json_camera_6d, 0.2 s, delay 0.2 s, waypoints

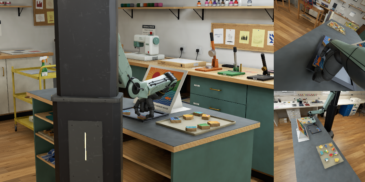R 34 147 2228, -17 99 4, -70 -15 70, 30, tips 21 23 129, 22 89 131, 8 55 75, -13 51 67. Base. Camera 599, 0 -98 -20
{"arm": {"position": [0.034, 0.147, 2.228], "rotation": [-0.692, -0.091, -0.717, -0.702, -0.146, 0.697], "gripper": 0.030, "thumb": [0.021, 0.023, 0.129], "index": [0.022, 0.089, 0.131], "middle": [0.008, 0.055, 0.075], "ring": [-0.013, 0.051, 0.067]}, "base": [0.000, 0.000, 0.000]}

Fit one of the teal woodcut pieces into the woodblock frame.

{"arm": {"position": [0.034, 0.143, 2.227], "rotation": [-0.692, -0.090, -0.717, -0.702, -0.146, 0.697], "gripper": 0.031, "thumb": [0.021, 0.022, 0.129], "index": [0.021, 0.090, 0.131], "middle": [0.008, 0.053, 0.087], "ring": [-0.013, 0.049, 0.078]}, "base": [0.000, 0.000, 0.000]}
